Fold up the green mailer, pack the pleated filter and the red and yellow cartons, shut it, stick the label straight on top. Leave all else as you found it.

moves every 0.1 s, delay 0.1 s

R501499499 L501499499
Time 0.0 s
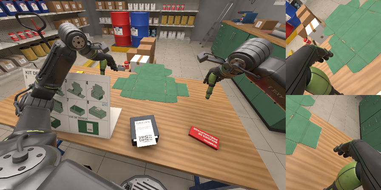C543 R581573339500600500538500593096t515488623i521606624m504606625r487607622l472604602e617555263 L460568363500600501463501407096t515512623i521394624m504394625r487393622l472396602e404570309 E522543

R500497499 L501497499
R500492499e500493500 L500491499e500493500
R500485498e500486500 L500484498e500485499
R501478498e500479500 L500478498e499479499
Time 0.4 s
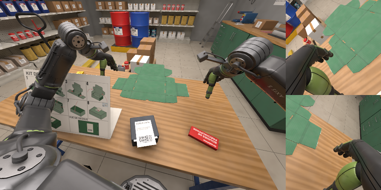C543 R581573339500600499538501593096t515488623i521606624m504606625r487607622l472604602e617556263 L460568363500600500463501407096t515512623i521394624m504394625r487393622l472396602e405571309 E522543

R501474498e500476500 L501474498e501477502
R501474499e499478501 L501474499e503479503
R501476499e499479501 L501475499e502479502
R500478499e500479500 L500477499e501479500
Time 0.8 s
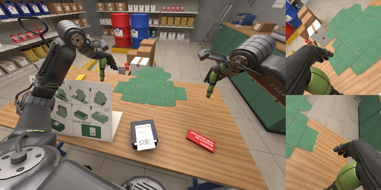C543 R581571339500600500538501593096t515488623i521606624m504606625r487607622l472604602e617556263 L461566363500600501463501407096t515512623i521394624m504394625r487393622l472396602e405571310 E522543

R500478498e500478500 L500477498e500479500
R500477498e500479500 L501477498e500479500
R501477498e500479500 L501477498e500479500
R501478499e500479500 L501478499e500479500
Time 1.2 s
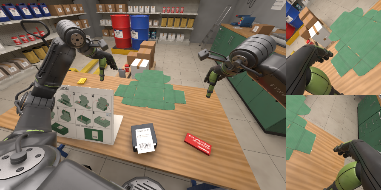C543 R581571339500600500538501593096t515488623i521606624m504606625r487607622l472604602e617554263 L460566363500600500463501407096t515512623i521394624m504394625r487393622l472396602e405569310 E522543

R501479499e500479500 L501478499e500480500
R501479499e500480500 L500478498e500480500
R500481498e500481500 L500480498e500481499
R500486498e500485499 L501486498e498484497
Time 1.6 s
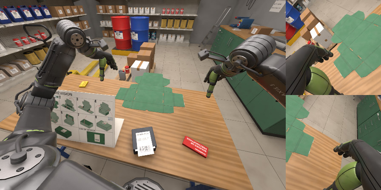C543 R581571339500600499538501593096t515488623i521606624m504606625r487607622l472604602e617554263 L460566363500600501463501407096t515512623i521394624m504394625r487393622l472396602e405569310 E522543

hold
R501498499
L500499499
hold
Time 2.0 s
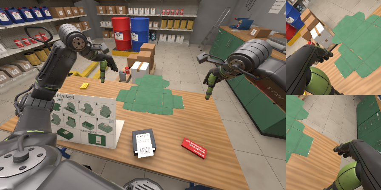C543 R581574339500600499538501593096t515488623i521606624m504606625r487607622l472604602e617556262 L461569363500600500463501407096t515512623i521394624m504394625r487393622l472396602e404571309 E522543

hold
E501500
E514501
E542503
E575506
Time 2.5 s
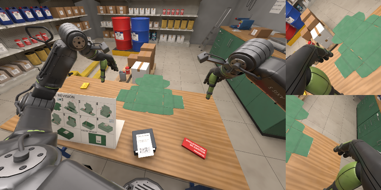C543 R582573338500600499539501592096t515488623i521606624m504606625r487607622l472604602e618556261 L462568364500600500462501408096t515512623i521394624m504394625r487393622l472396602e405570310 E523543

E601508
E609509
E597508
E567506
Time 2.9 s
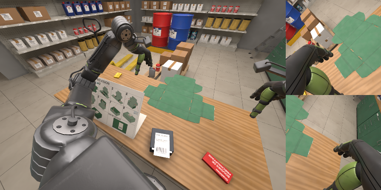C545 R617572302499600500570501572096t515488623i521606624m504606625r487607622l472604602e622555218 L515567370500600500431501428096t515512623i521394624m504394625r487393622l472396602e442570341 E544545

hold
hold
hold
hold
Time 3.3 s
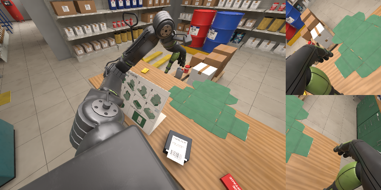C546 R631572275499600500584501554096t515488623i521606624m504606625r487607622l472604602e617555192 L547567364501600500416501445096t515512623i521394624m504394625r487393622l472396602e470569352 E557546

hold
hold
L494502496499499504500t500498501i500502501m500502500r500502500l500502501e496494501
L489505495499497508500t500489501i500512501m500512500r500512500l500509505e492488502
L486506495498496509500t500489501r500512500e492486502
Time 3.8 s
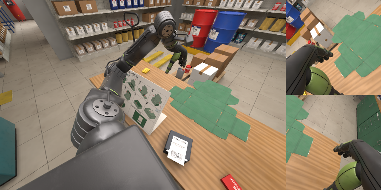C546 R631572275499600500584501554096t515488623i521606624m504606625r487607622l472604602e617555191 L547568364498600500416498445096t515512623i521395624m504394625r487394622l472396603e470568353 E557546

L486507495498497509500t500487500i500512500m500512500r500512500l501507503e494489501
L487507495498497509500t500488500i500511500m500512500r500512500l501511503e495490501
L487507494498497509500t500487500i500512500m500512500r500512500l500512502e496489501
L487508494498497509500t500493500i500504500m500506500r500505500l499505501e497491500
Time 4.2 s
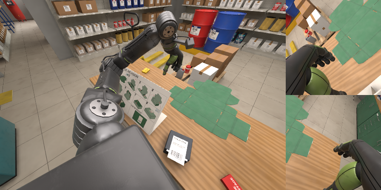C546 R631571275499600500584501554096t515488623i521606624m504606625r487607622l472604602e617554191 L541571362485599496420485441070t515496624i521411626m504410625r488409622l473409609e466562353 E557546

L487507495498497509500t500495500i500504500m500505500r500505500e498491500
L488507495498496509500t500496500m500501500l500500499e498490500
L487508495498496510500t501487499i500507499m500504499e499492501
L487507495498497510500t500496500i500502500m500502500e500493501
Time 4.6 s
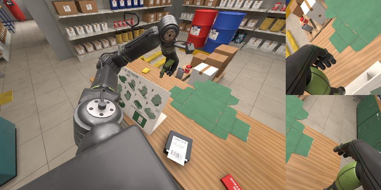C546 R631573275499600500584501554096t515488623i521606624m504606625r487607622l472604602e617555191 L535576360471596492426473438054t515487624i521418626m504418625r488418622l472415610e464559353 E557546

L486507495498497509500t500502500e499496500
L487506495498497509500i500498500e498493500
L488507495498497509500i500499500e499492501
L492504496t500502500
